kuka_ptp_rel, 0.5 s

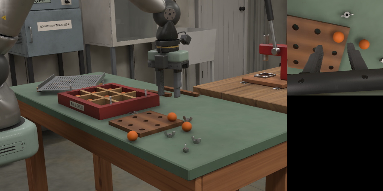R joints 42 26 12 104 -7 50 -43, 462 -271 97, 0 0 -100, 27 -96 0, 44. Torso joints 506. Base. Camera -276 -1129 369, 58 78 -24, 79 -61 -5

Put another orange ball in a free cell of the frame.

PTP_REL {A1 0.45, A2 0.48, A3 -0.18, A4 -0.76, A5 0.03, A6 0.28, A7 -0.70}
